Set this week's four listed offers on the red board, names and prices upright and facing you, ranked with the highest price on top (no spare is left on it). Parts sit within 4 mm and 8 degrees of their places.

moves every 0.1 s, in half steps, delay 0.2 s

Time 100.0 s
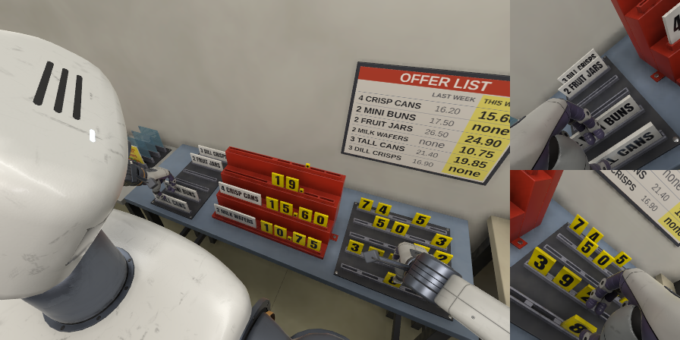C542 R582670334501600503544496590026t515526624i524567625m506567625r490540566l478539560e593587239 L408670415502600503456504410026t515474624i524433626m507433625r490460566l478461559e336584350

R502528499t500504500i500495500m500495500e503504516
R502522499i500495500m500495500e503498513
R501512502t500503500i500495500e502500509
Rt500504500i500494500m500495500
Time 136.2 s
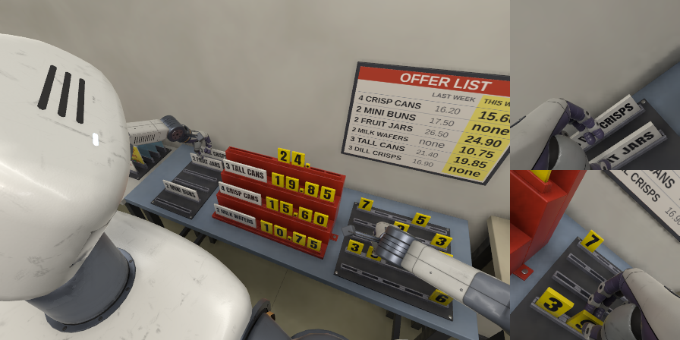C542 R576677354501600503544496590006t515536625i524558626m507558626r490540566l479539560e596592262 L434670469502600503456504410026t515474624i523433626m507433625r490460566l479461559e375593385

Rt500505498i500498499m499498499
Rt501510496i499498498m499498497r500500498l500501498
R500500500r500500497l501500497
R500488500t501509497m500497498
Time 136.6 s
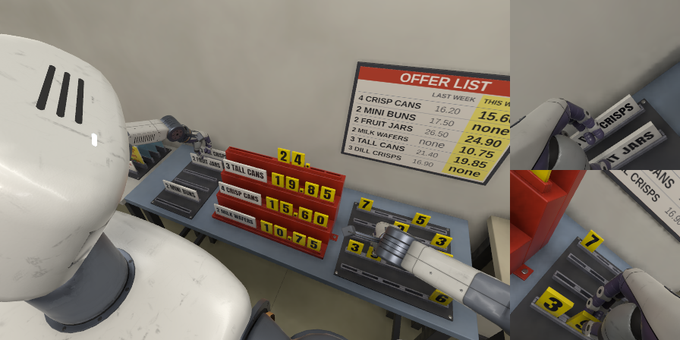C542 R576676354501600504544496590003t515537625i524555626m507555626r490540566l479539560e596592262 L434670469502600503456504410026t515474624i523433626m507433625r490460566l479461559e375593385

R500474500t501507498i499496499r500500497l501500497
R500450500e502474490
R498430501r500500497l500500498
R495422510
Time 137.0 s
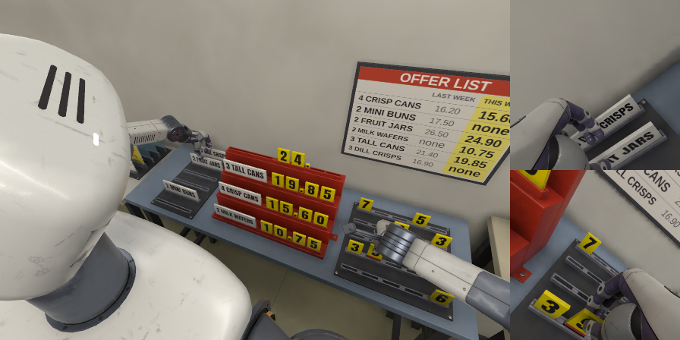C542 R576673354501600504545496589002t515539624i524556626m507556625r491540562l479539556e596592261 L434670469502600503456503410026t515474624i523433626m507433625r490460566l479461559e375593385

R486424520r499501498l500501498
R472428542
R461428562
R453428574
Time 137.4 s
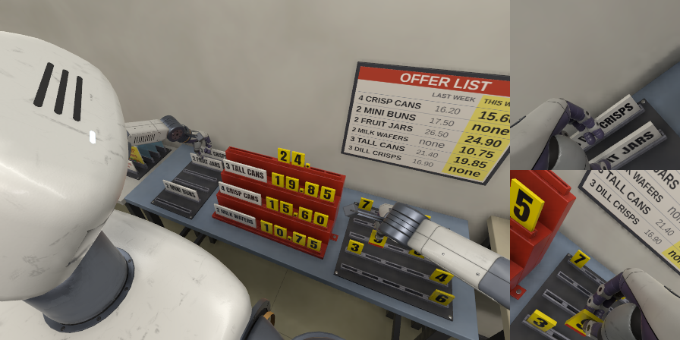C542 R574657357501600504545496589002t515539625i524556626m507556625r490541560l479540554e596586259 L434670469502600503456504410026t515474624i523433626m507433625r490460566l479461559e375593385

R453428577
R450428577502500499500e483468588
R450430574e477462588
R445432568e473468583
